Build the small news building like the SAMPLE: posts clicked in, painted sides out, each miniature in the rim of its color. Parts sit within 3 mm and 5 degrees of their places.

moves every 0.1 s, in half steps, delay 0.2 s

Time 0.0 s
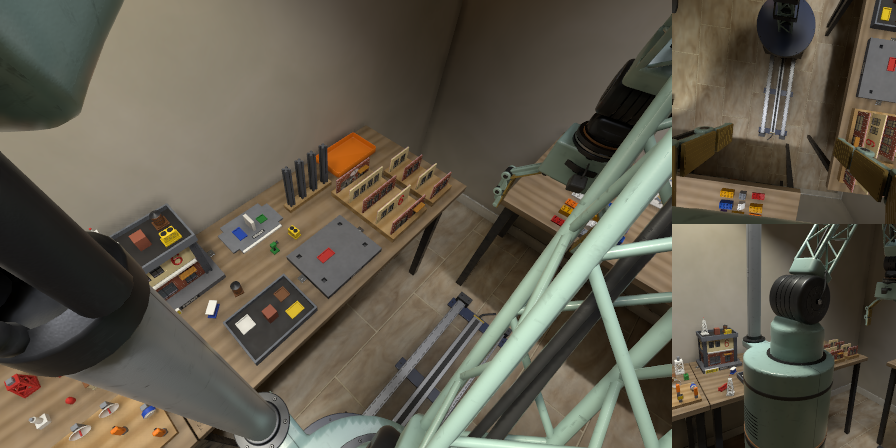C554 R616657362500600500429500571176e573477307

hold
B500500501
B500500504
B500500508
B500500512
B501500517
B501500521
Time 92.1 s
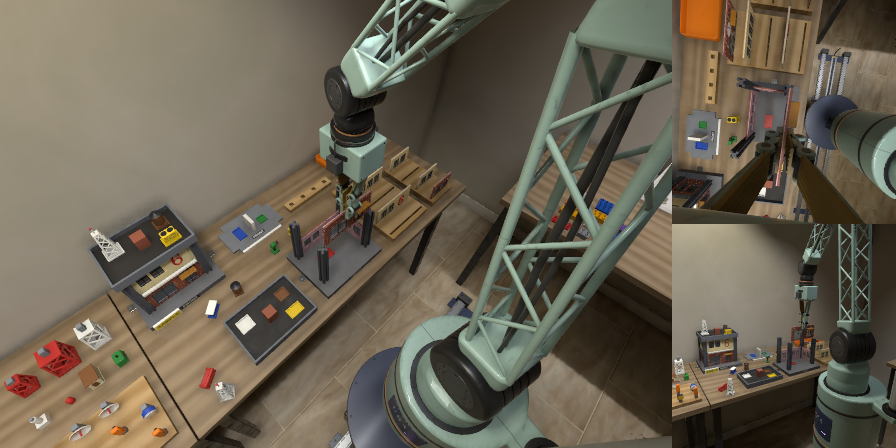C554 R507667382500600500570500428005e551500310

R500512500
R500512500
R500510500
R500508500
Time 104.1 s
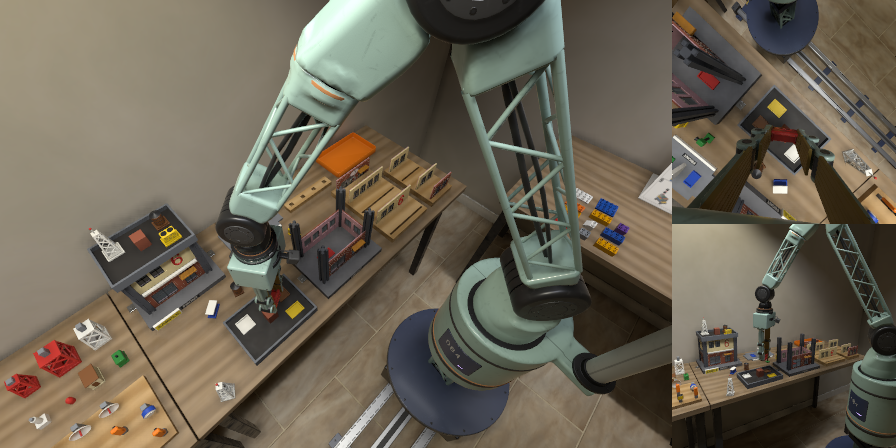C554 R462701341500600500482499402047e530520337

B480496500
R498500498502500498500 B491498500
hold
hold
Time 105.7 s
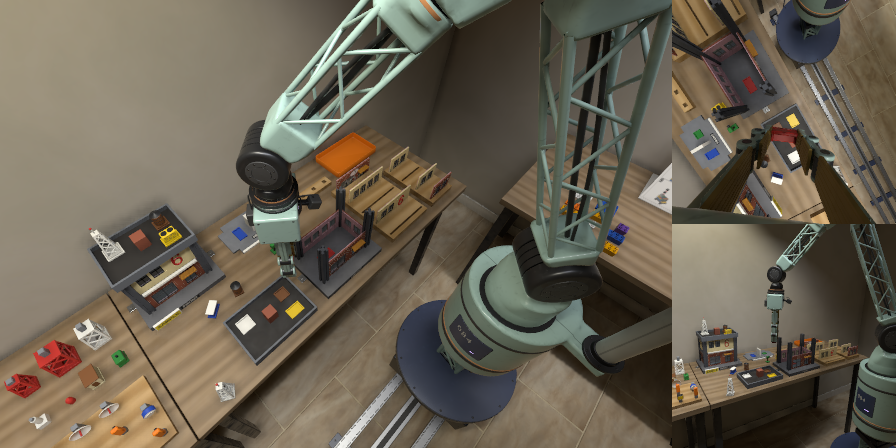C554 R471672352499600500524500403047e559509344

R529468551502426496500
R533486557502428498500
R535500561502428500500
R537516563502428498500
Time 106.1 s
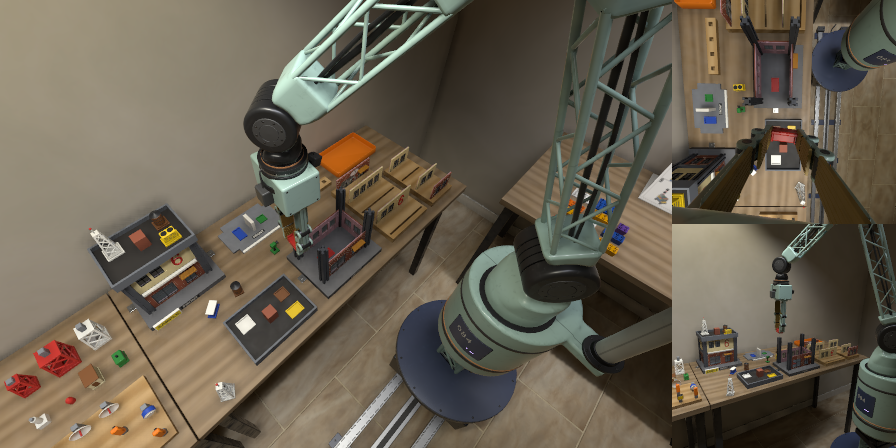C554 R477664362500600499570500429047e567506347

R535530561502430498500
R533540557504430498500
R529552553504428500500
R527564547504424500500
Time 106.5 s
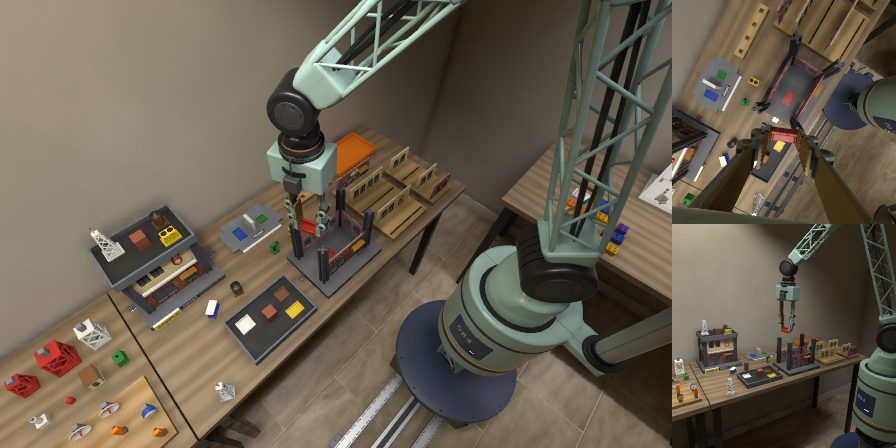C554 R484670374500600499596500472047e568506352

R525580543502424500500
R523594536502424500500
R519606532502424500500
R514610522502430500500
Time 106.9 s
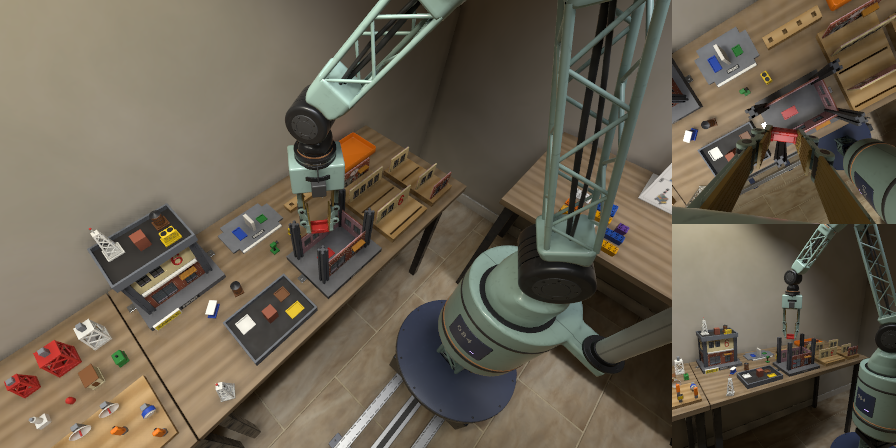C554 R489685383500600499596500527047e560510359

R510608516502440500500
R506600510504456502500
R506588506502472502500
R502574502502486502500
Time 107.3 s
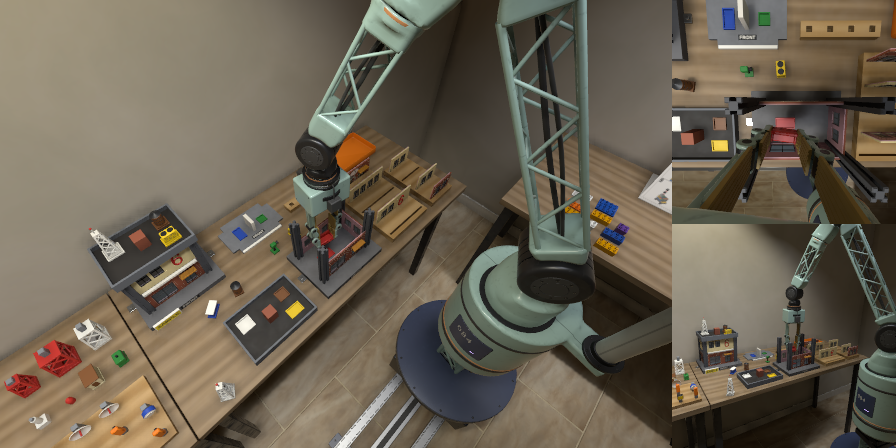C554 R491708387501600499576500565047e543519368

R500560500
R500542498500498500500
R502524500
R500510500
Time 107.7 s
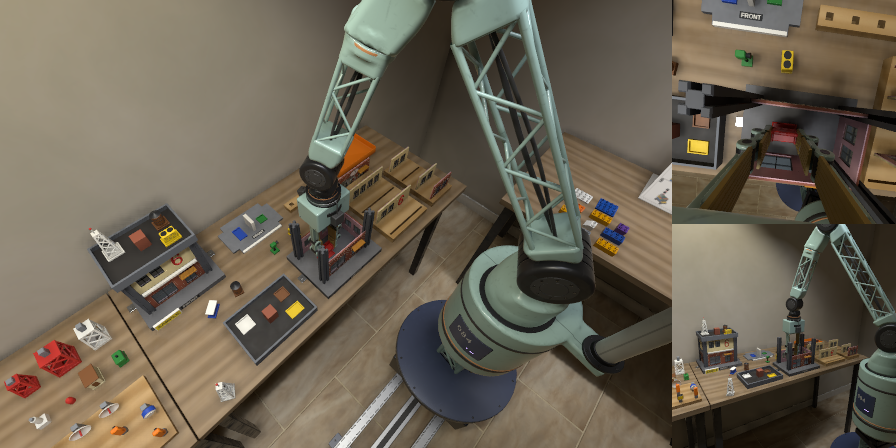C554 R492721387501600500572499570047e532527372

R500504500
hold
hold
hold
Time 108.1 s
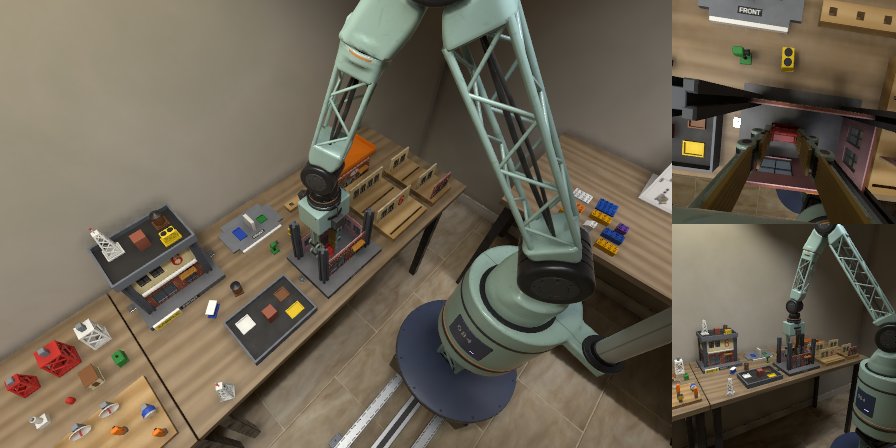C554 R492722387500600500571500570047e531528372

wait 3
R500504502
R498508502
R498512500
R500510500
R500510500
R500510500
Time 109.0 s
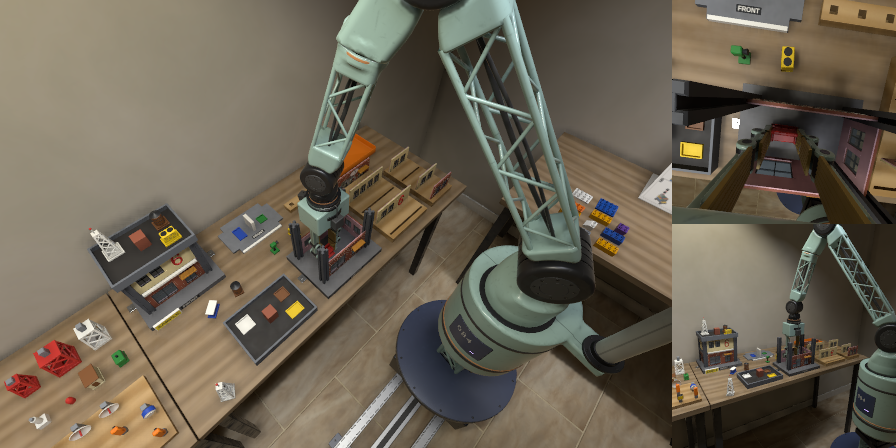C554 R492724388501600500571500570047e529529373

R500510500
R500508500
hold
R500502500
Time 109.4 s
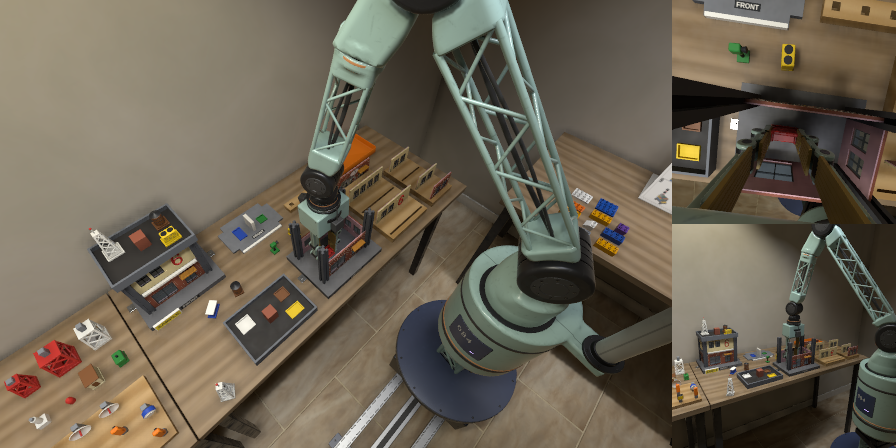C554 R492726388500600500571500570047e528530374

hold
hold
R500502500500500500515
R500500500
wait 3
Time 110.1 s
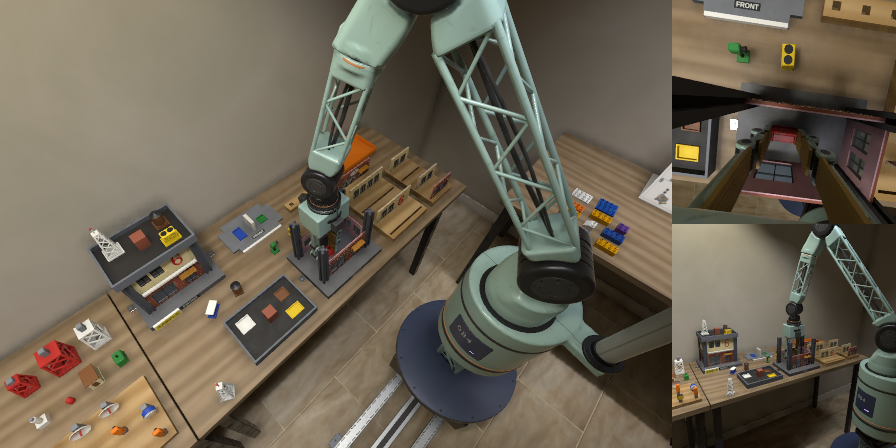C554 R492726388500600500571500570060e528530374

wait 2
R500486500
R500468500500500500468
R502434500
R502408502500502500500
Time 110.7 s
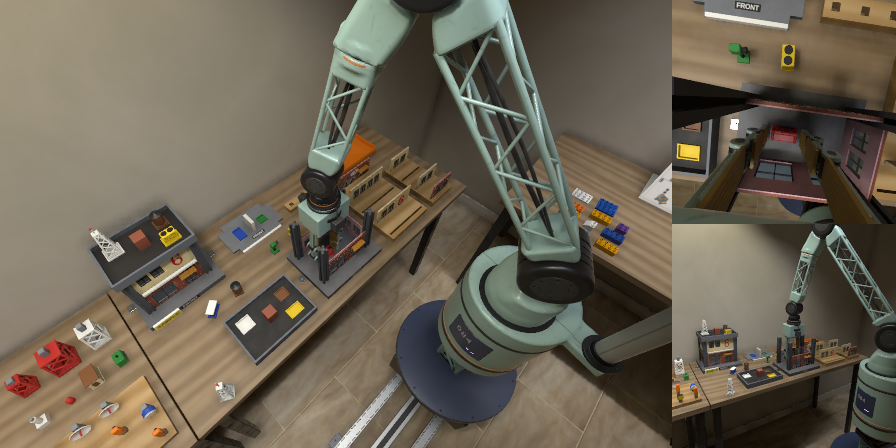C554 R492723388500600500571500570062e531528373

R508384504500508500500
R514378510500516500500
R528376519500528498500
R539380527498540498500
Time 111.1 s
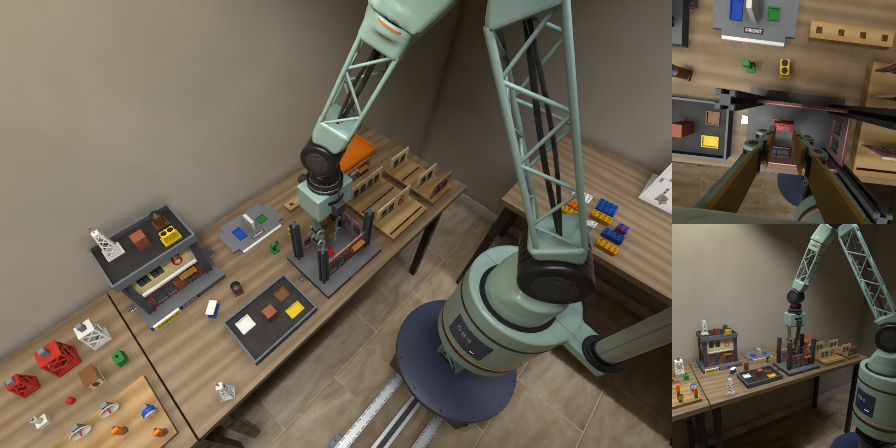C554 R493701388499600500575500566030e550515366

R557394539498552498500
R575410550500558498500
R591434562500560496500
R601454568500558496500
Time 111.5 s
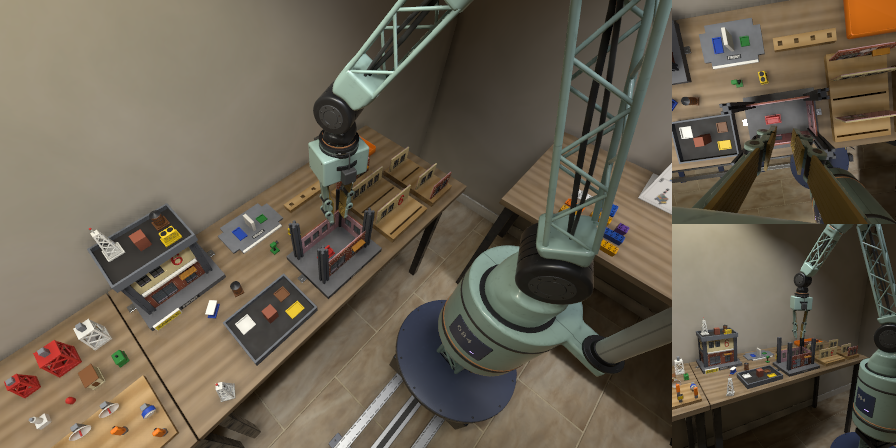C554 R504679396498600500593502537030e574505361

R607478572500554496500
R611494572502550496500
R611510574502546494500
R607520572502542494500
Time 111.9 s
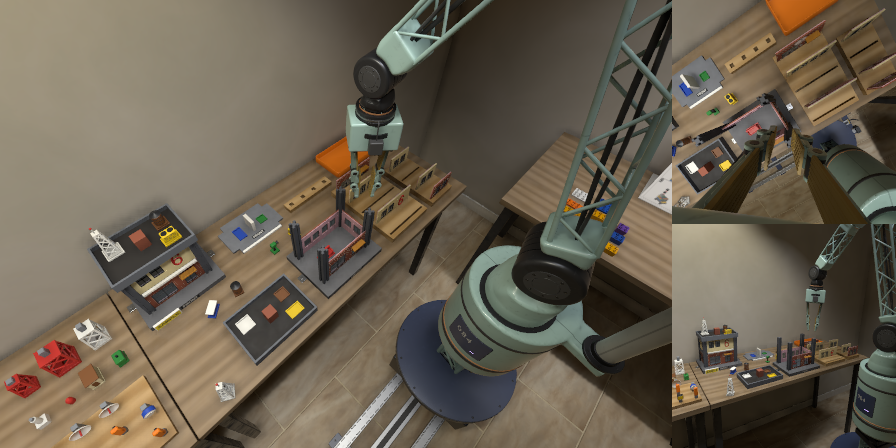C554 R525672410497600498600503499030e590501361

R605528570504538494500
R605532566504536492500
R603534566504536492500
R603536568504536492500
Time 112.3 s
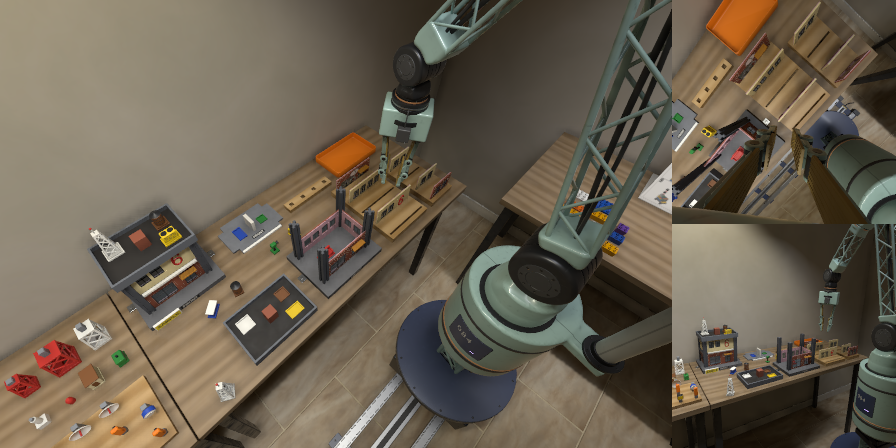C554 R546677424497600498596502472030e596501368

R603538568504536494500
R603536566504536494500
R599534564504534494500
R589532558504530492500
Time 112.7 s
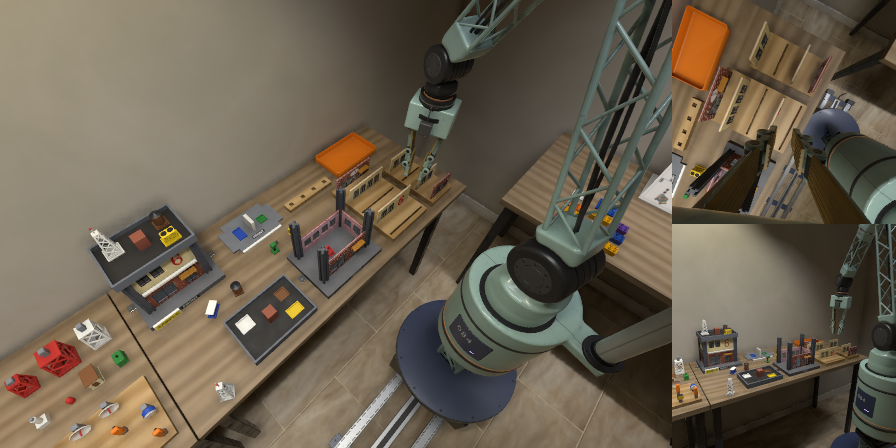C554 R567684438497600498586502448030e600503378

R585534556504524492500
R589536556502520492500
R585542556502516494500
R573548549504512494500
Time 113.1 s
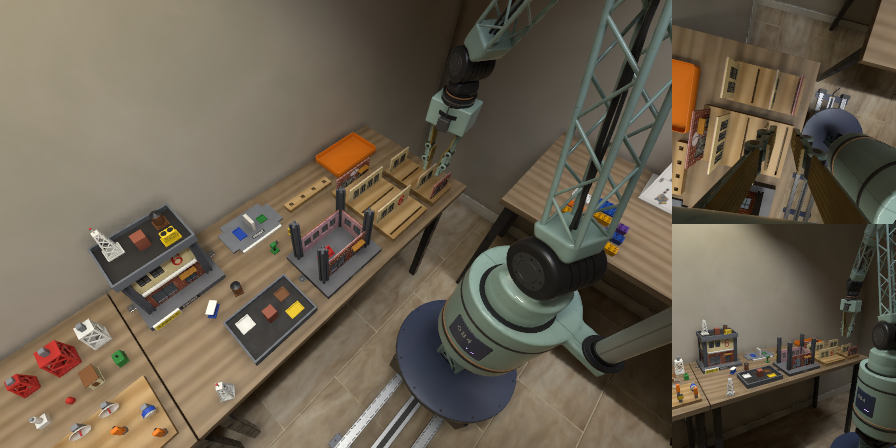C554 R585691449498600499575501434030e605506390

R555552535504508494500
R538552523
R520544510502502494500
R510532504
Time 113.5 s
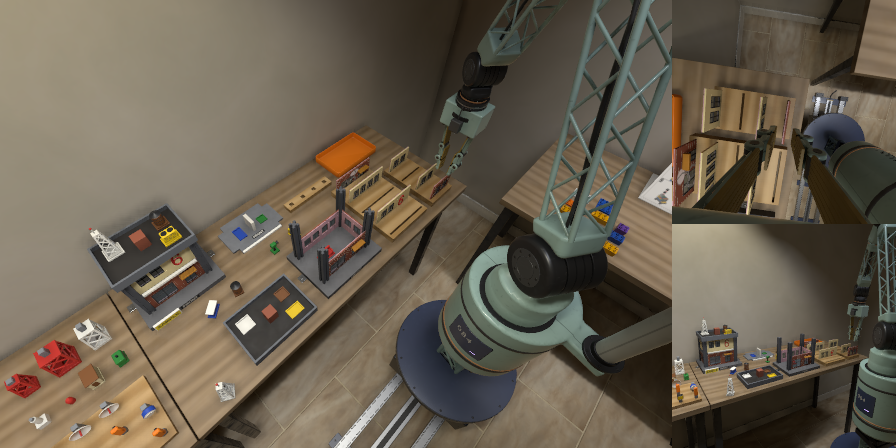C554 R597701457498600499570501429030e608512404

R502518500
hold
R500502500502500500500
hold
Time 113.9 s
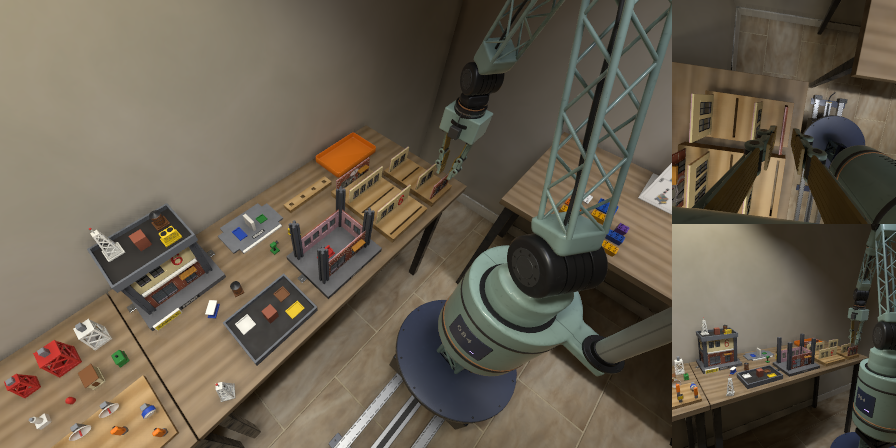C554 R598705458500600499570499429030e607514409

hold
hold
R500514500
R500530500
R500546500
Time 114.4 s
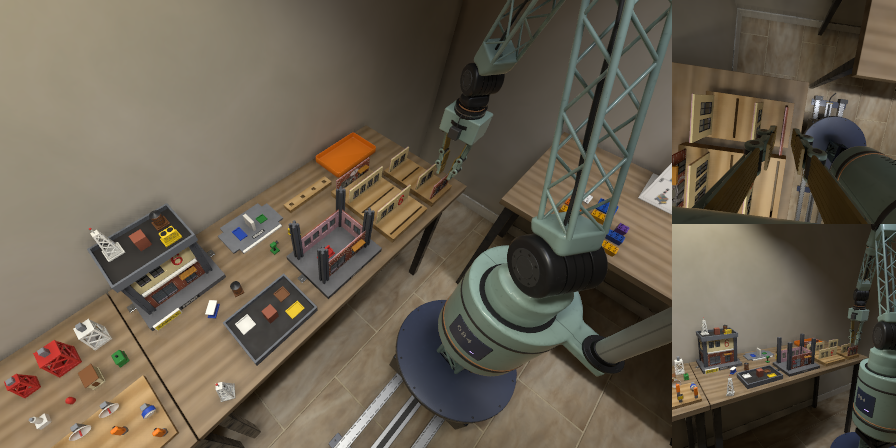C554 R598705458500600500570500429030e607514410

R502550500
R500542500
R500528500
hold
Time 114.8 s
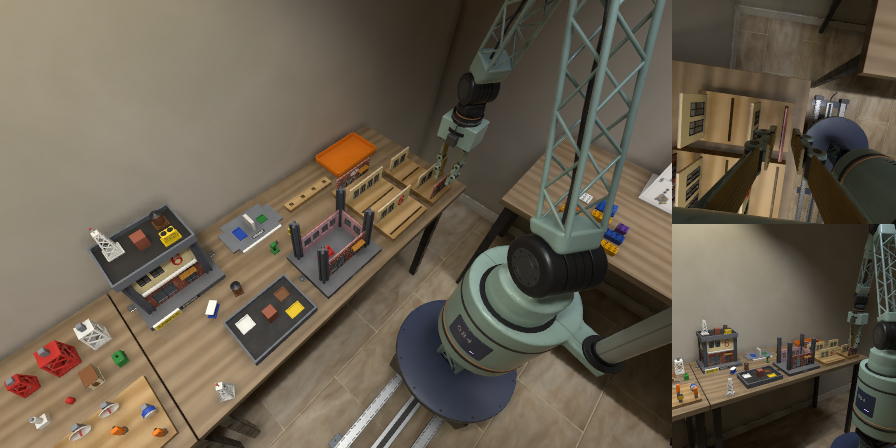C554 R598715458500600500570500429030e605520420

hold
R500500500
R500500500500500500470
hold
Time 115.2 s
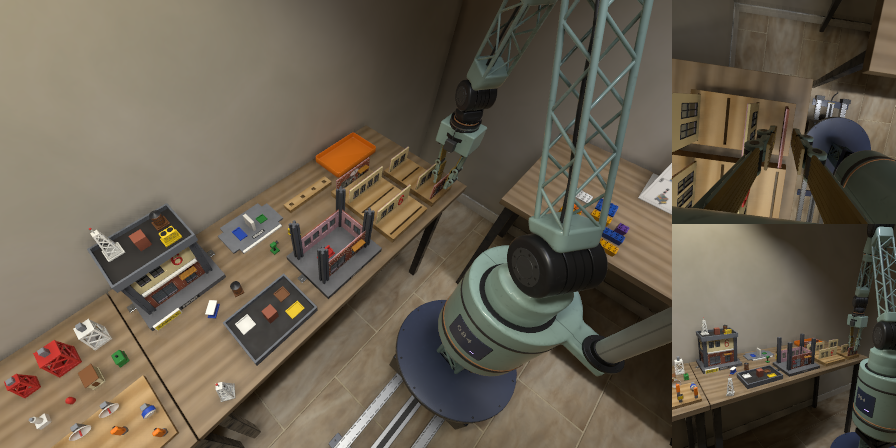C554 R598717458500600500570500429030e605520421

hold
hold
hold
hold
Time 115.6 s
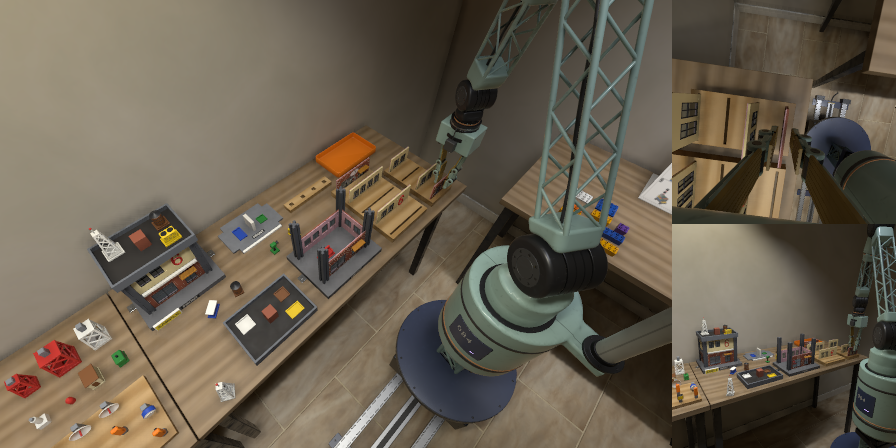C554 R598717458500600500570500429012e605520421

hold
hold
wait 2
R500490500
R500476500
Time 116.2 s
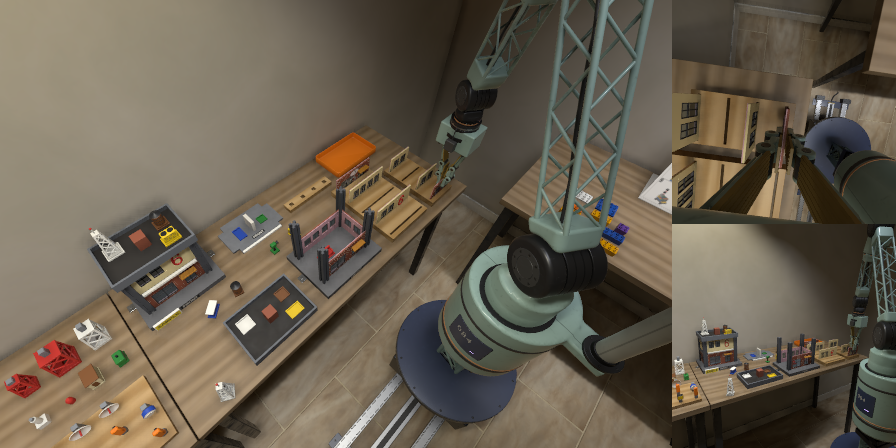C554 R598717458500600500570500429005e605520421

R500456500
R498440498500502500500
R490416494500506500500
R478398486500512500500
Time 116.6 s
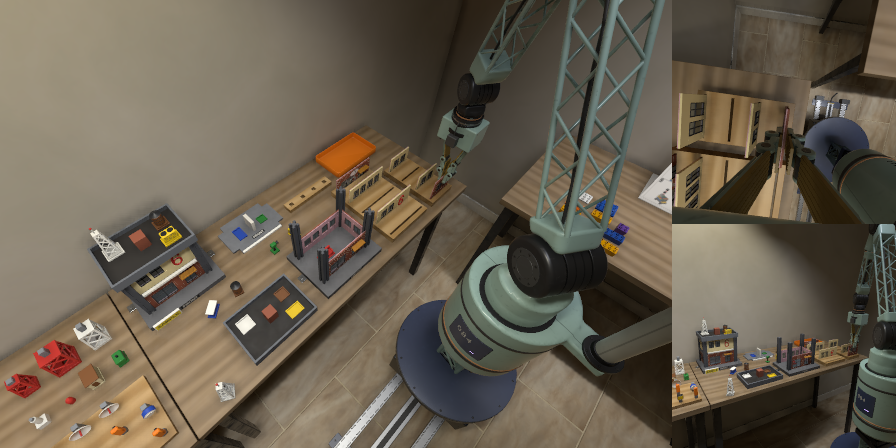C554 R598709458500600500570500428005e606515412

R459394471498520500500
R439402459498530500500
R421418446498538500500
R411432436496544502500
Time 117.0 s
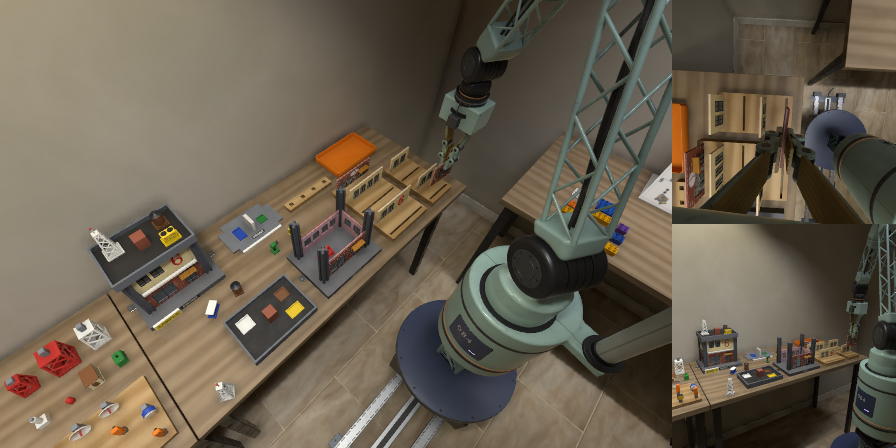C554 R590688453501600501559501419005e607505388

R403448432496544504500
R401460432496542504500
R405470434496536506500
R411476436496532506500
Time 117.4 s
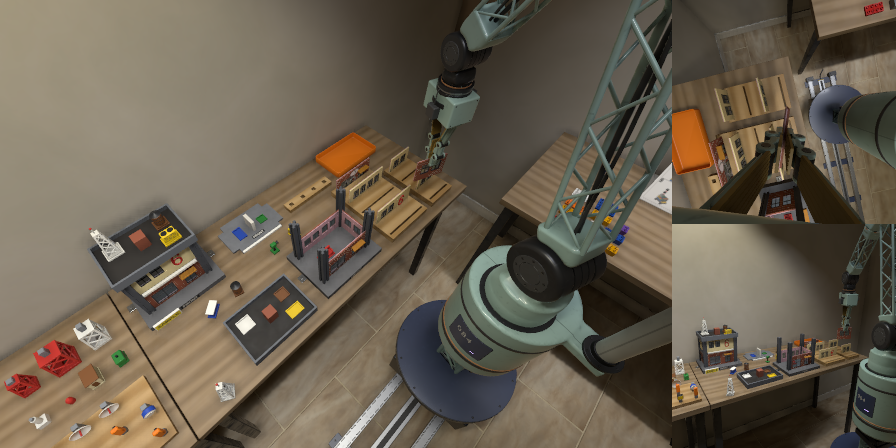C554 R571676440503600502532501405005e604501370

R409480434494534508500
R403482432494538506500
R399480432496540506500
R399480430496540506500
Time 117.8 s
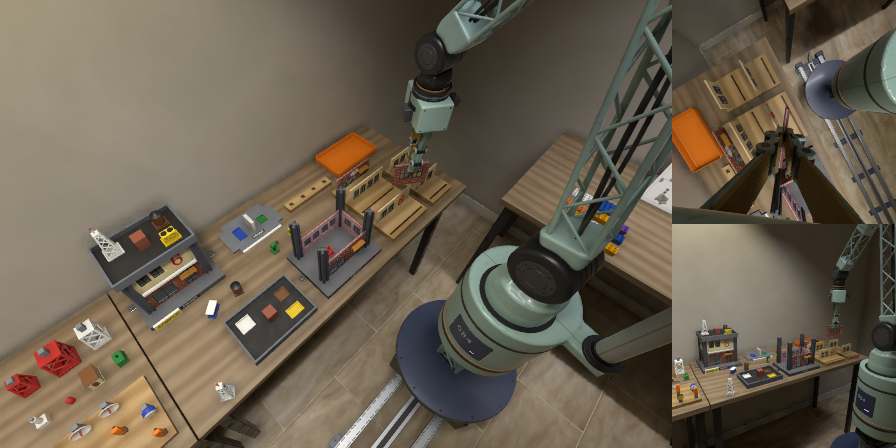C554 R552671426502600502507502400005e601500362

R399480428496540506500
R397482428494540506500
R397480428494542506500
R395480426494542506500
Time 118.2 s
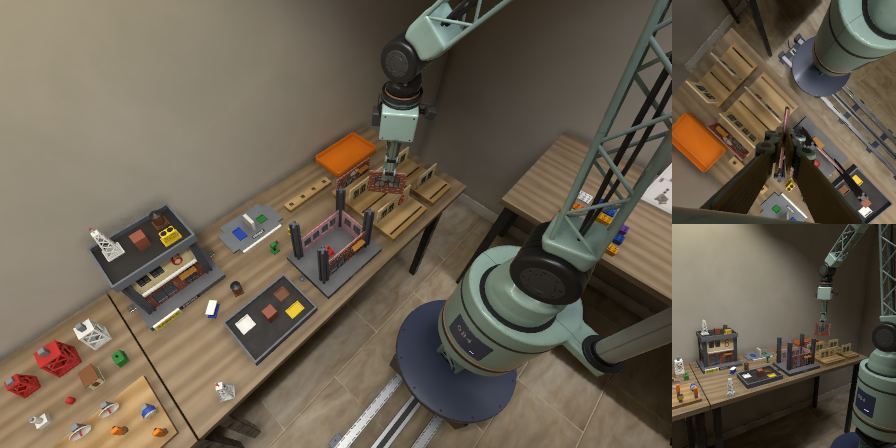C554 R532666412502600503478503402005e596500357

R395480426494542504500
R393480428496542504500
R403482432496538504500
R413484436496534506500
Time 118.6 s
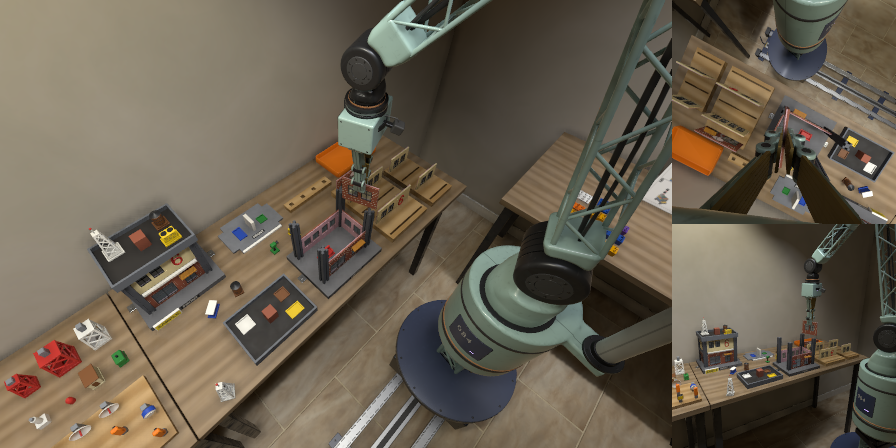C554 R511662398502600502450503414005e589501354

R415486442494526506500
R415488440494520504500
R417498442496516504500
R425510446498512504500
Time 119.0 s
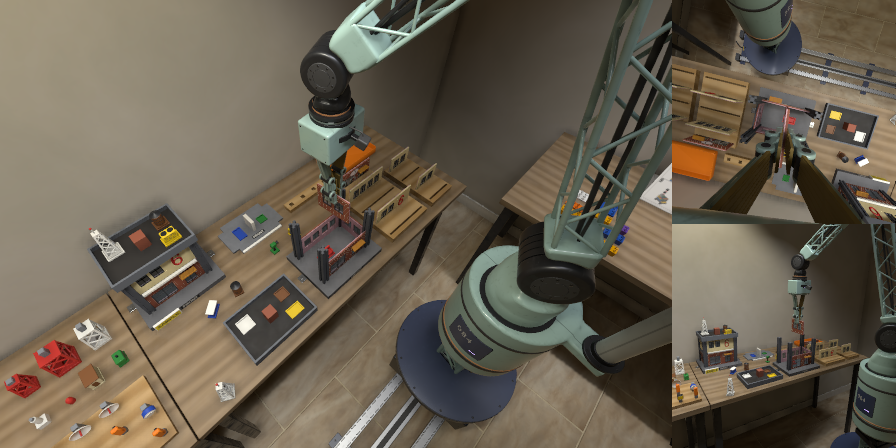C554 R493658385502600501434502425005e580502352

R441524461498508504500
R461536473496506502500
R480536486
R492528494
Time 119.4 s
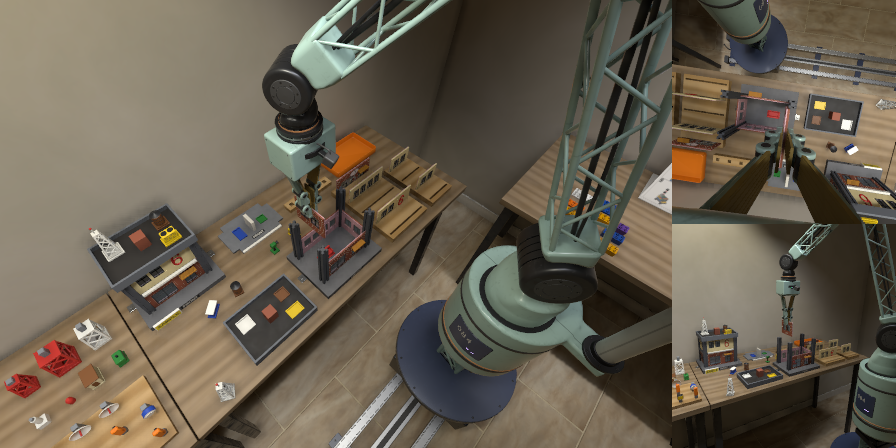C554 R481662377502600501429502430005e570505352

hold
R500506500500500502500
hold
hold
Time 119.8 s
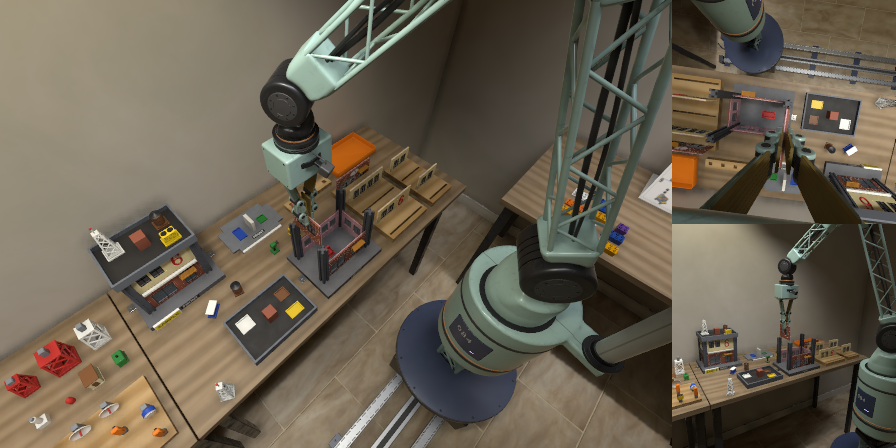C554 R480666376500600500428500430005e568506352

hold
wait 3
R502502498
R502506496500500502500
R500508498
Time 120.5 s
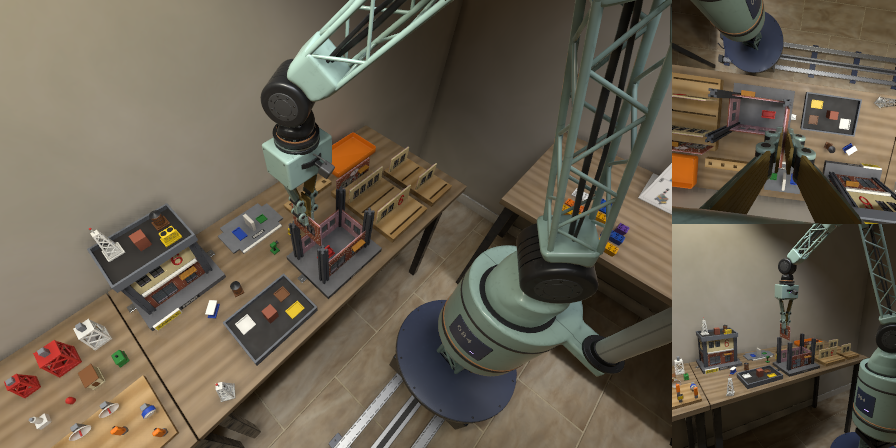C554 R480666376500600500428500430005e568506352

R500508500
R500508500
R500510500
R500510500
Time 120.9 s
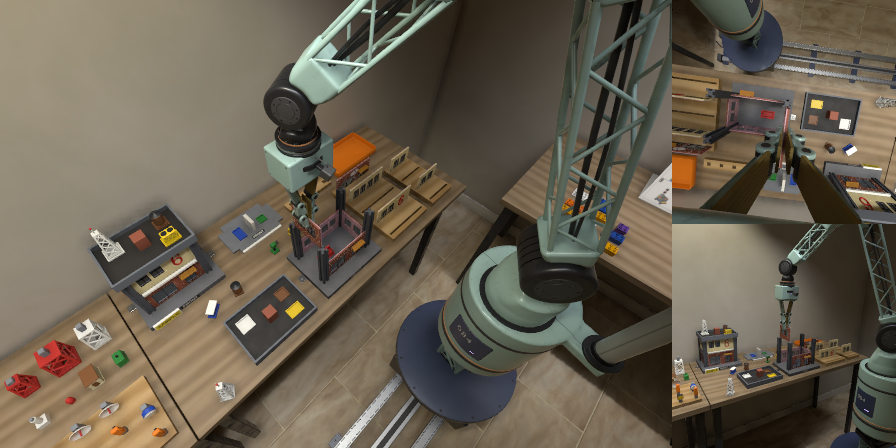C554 R480668376499600500428499430005e567506352

R500510500
R500508500
R500506500
R500504500
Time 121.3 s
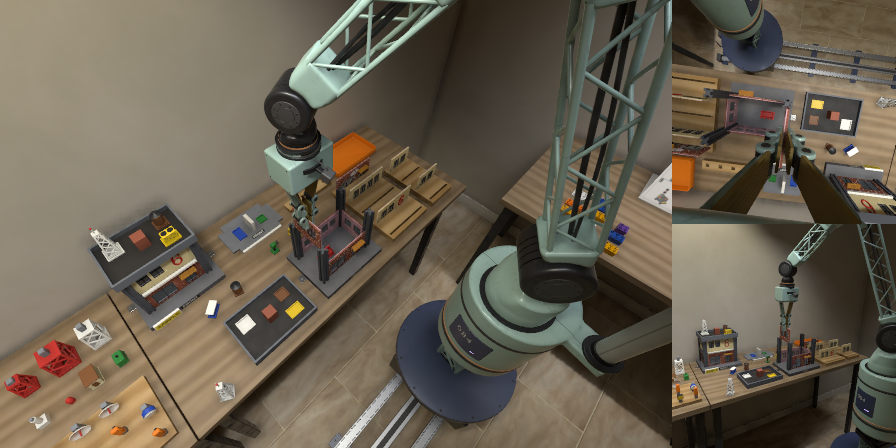C554 R480670376499600500428499430004e566507353

hold
hold
hold
R500514500
R500532500
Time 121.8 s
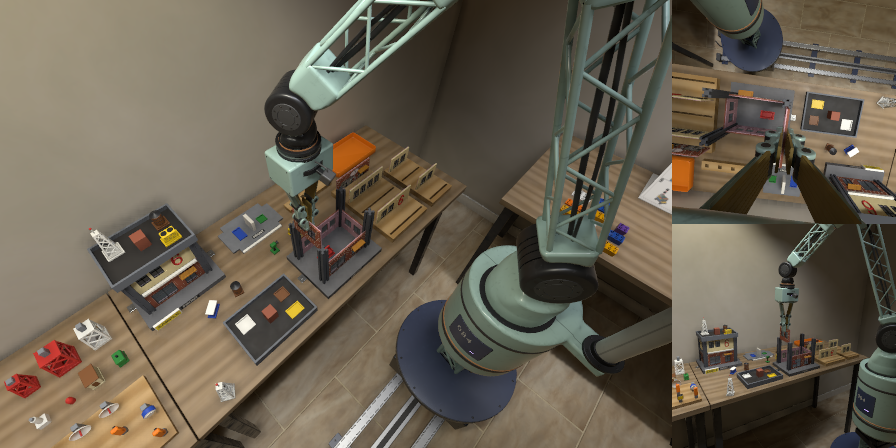C554 R480670376499600500428499430004e566507353

R500556500
R500570500
R500580500
R500582500
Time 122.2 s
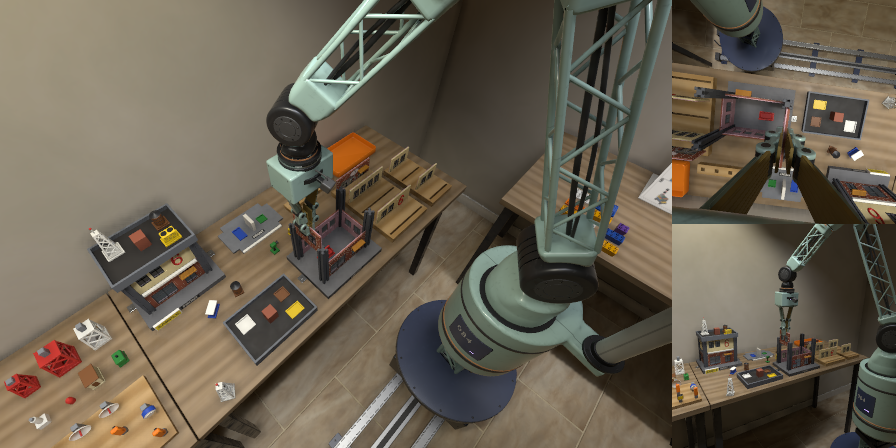C554 R480680376500600500428500430004e559510355

R500580500
R500580500
R500576500
R502570500
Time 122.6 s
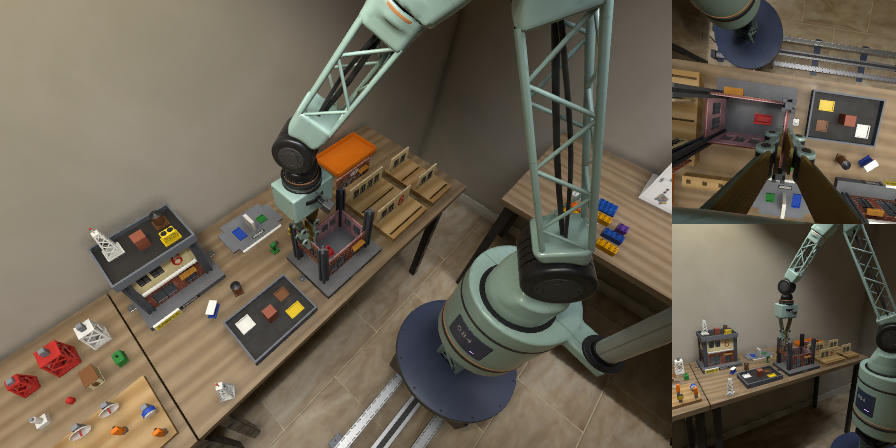C554 R480697376500600500428500430004e546516358

R502558500
R500544500
R500528500
R500520500
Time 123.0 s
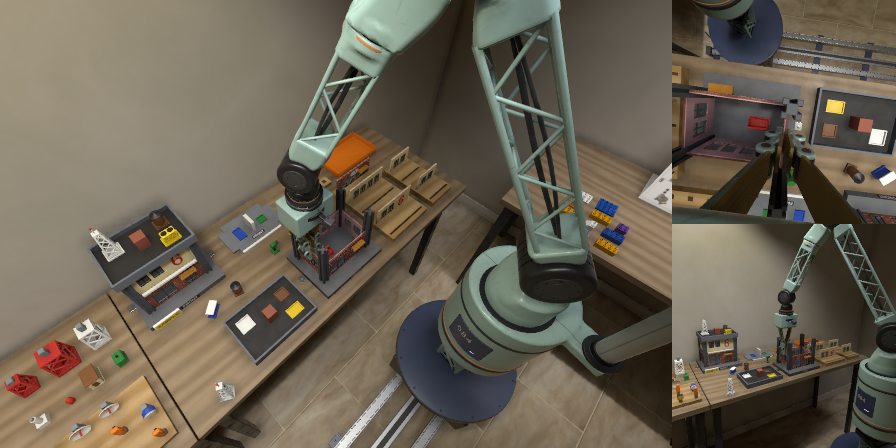C554 R480710376499600500428500430004e536522361

R500510498
R500504500
hold
R500500500
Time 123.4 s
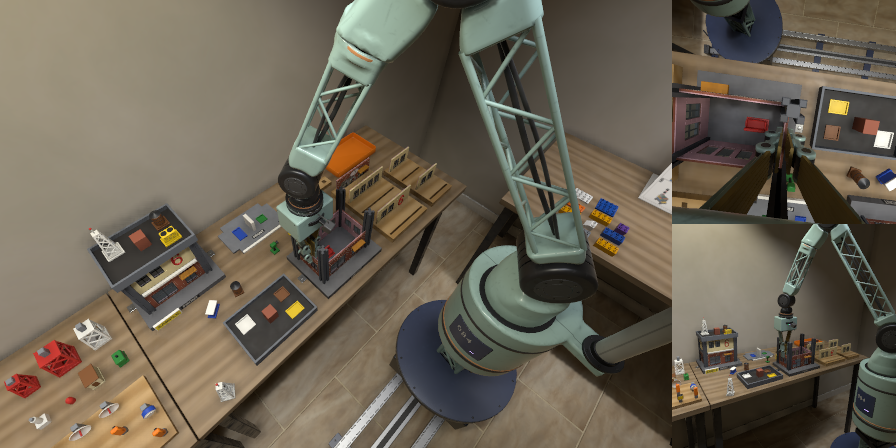C554 R480713376499600500428500430004e534524361

hold
hold
hold
hold
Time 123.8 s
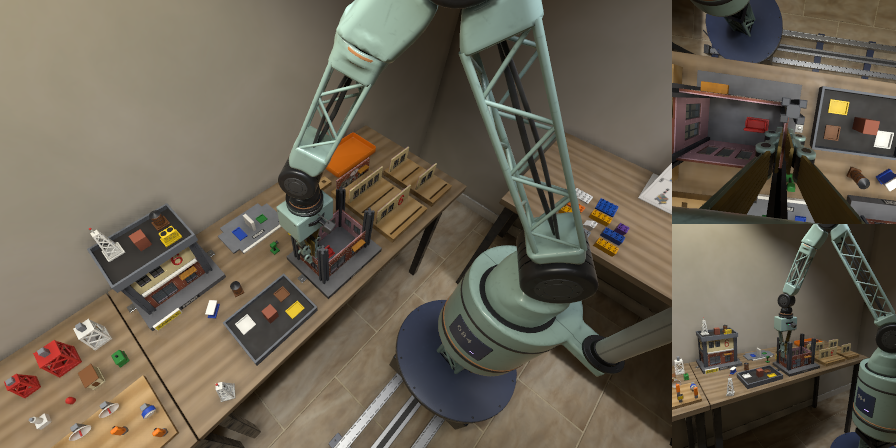C554 R480713376499600500428500430004e534524361

hold
R498500498500500500518
hold
hold
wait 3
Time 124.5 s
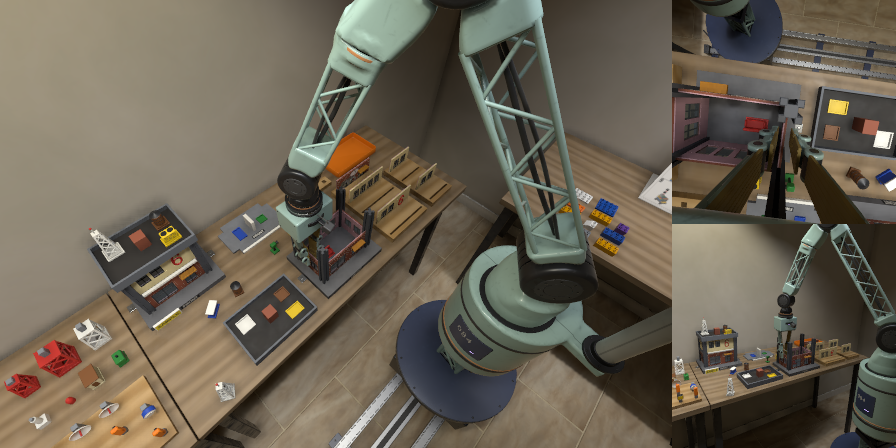C554 R480713375499600500428500430024e533524361

hold
hold
R502488500
R500472500500500500512
R500442500
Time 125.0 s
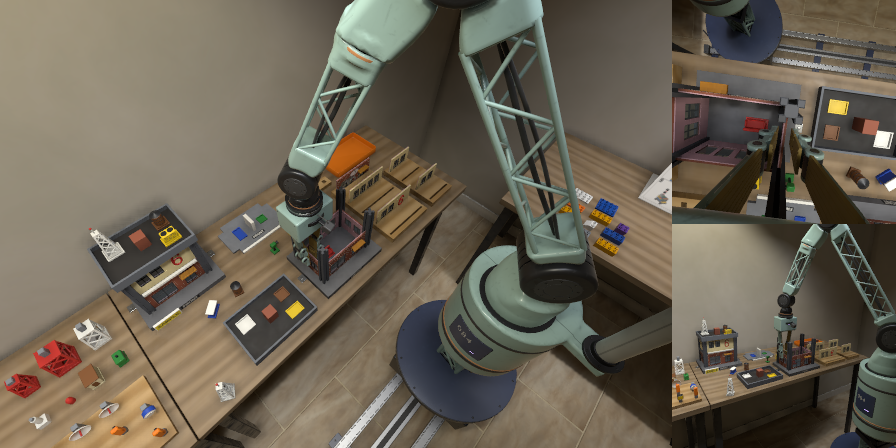C554 R480712375499600500428500430024e534523361

R498418502
R496396506
R486388512
R472390521
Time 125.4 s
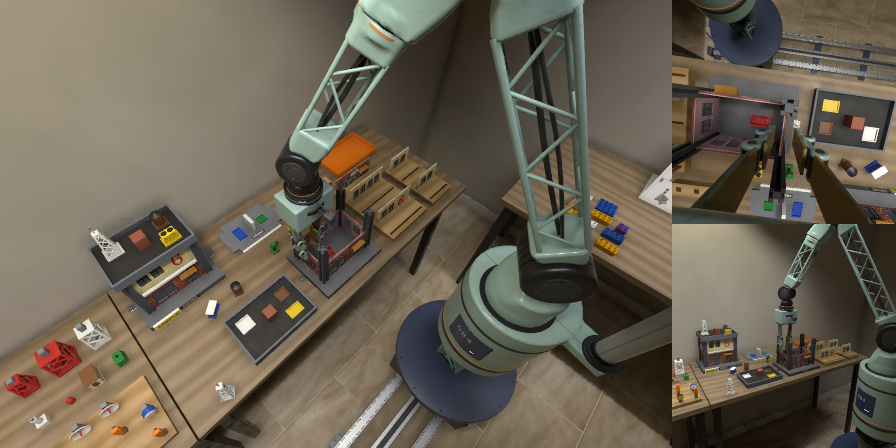C554 R480696376499600500428499430036e547516358

R453404535
R433440551
R419476562
R409514572500500498500
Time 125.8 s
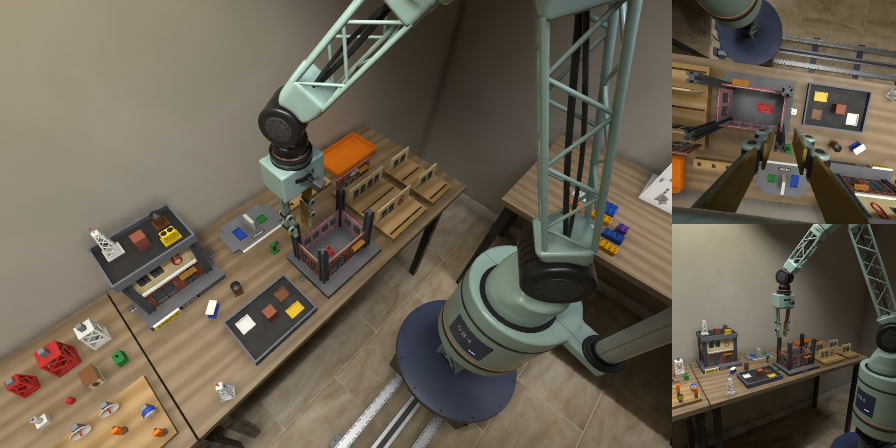C554 R471677382499600500428499430036e555512358

R407536572
R409556572
R413564568
R413568568
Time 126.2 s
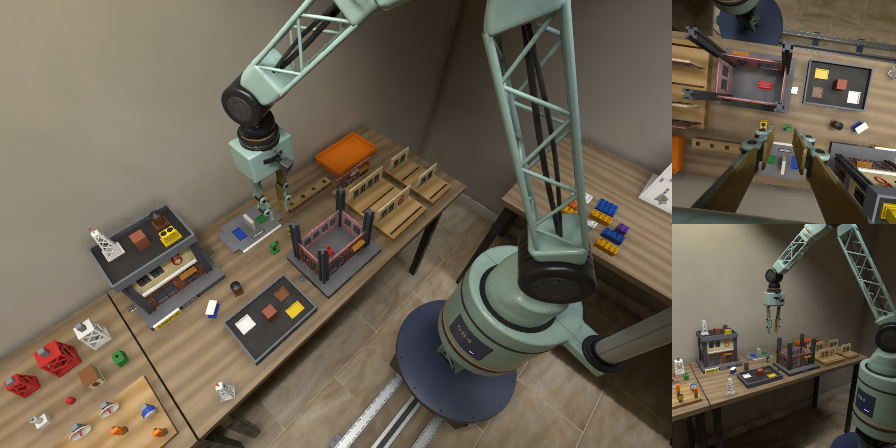C554 R453682397501600499428500430036e538522367

R415568568
R419568564
R427570557
R439570547
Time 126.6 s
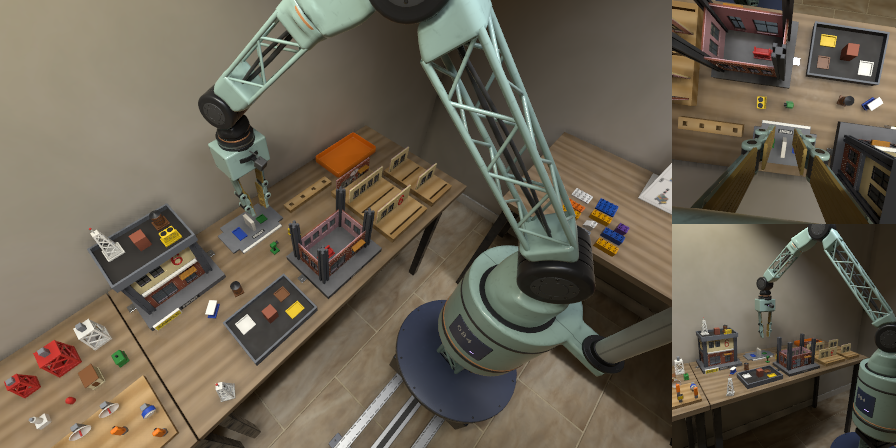C554 R436695410502600498428500430036e520537378

R453566539
R467558525
R480552516
R490538506
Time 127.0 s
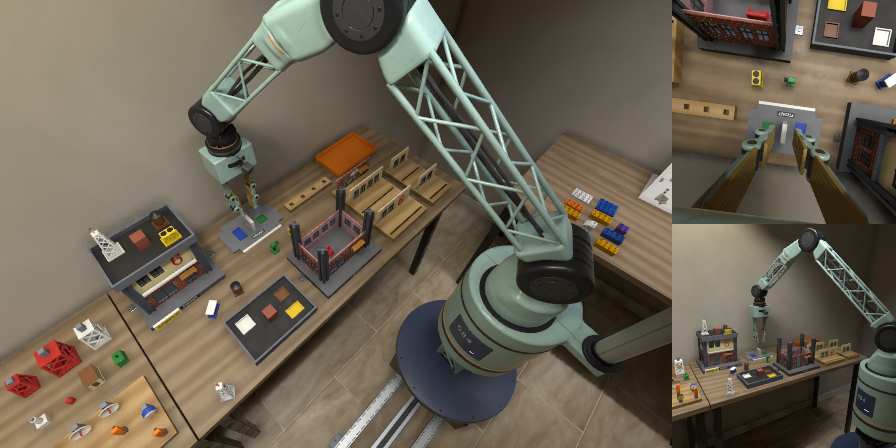C554 R426708418502600499428500430036e509549384

R498526502
hold
hold
hold
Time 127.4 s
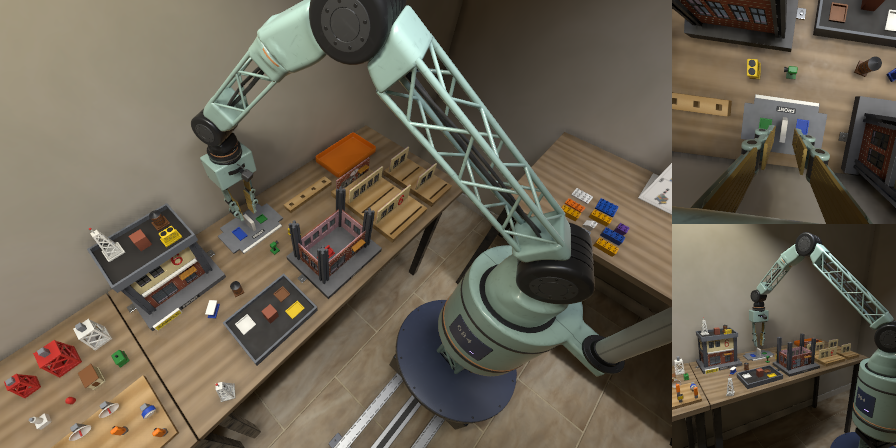C554 R425714419500600500428500430036e507552385

hold
R500502500
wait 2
R500516500
R500534500
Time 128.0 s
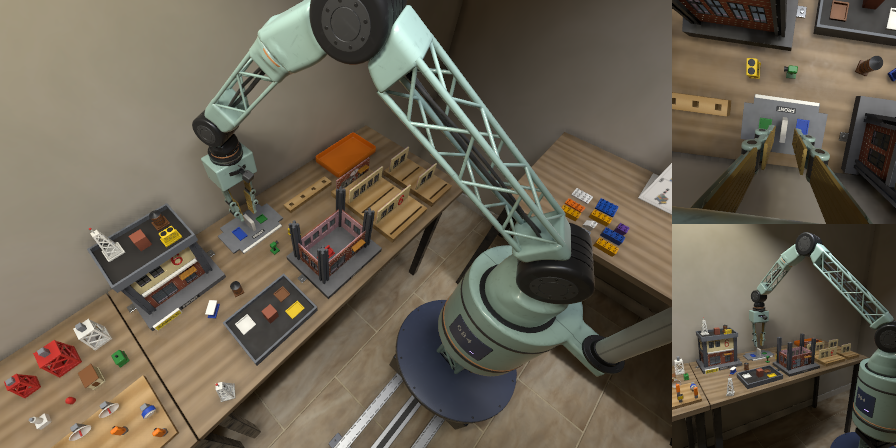C554 R425714419500600500428500430036e507552385

R500552500
R500554500
R500546500
R500530500
